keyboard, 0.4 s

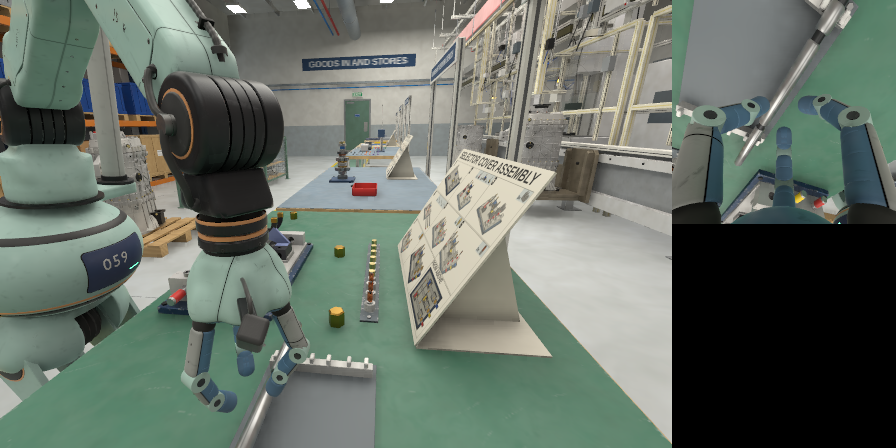R -93 248 263, -1 100 -1, -99 -1 13, 34, tips 0 -25 146, 22 12 147, -22 13 147. Base. Camera 1120, 0 29 96, 100 2 0

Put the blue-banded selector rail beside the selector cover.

> a2 f33 l1 z11
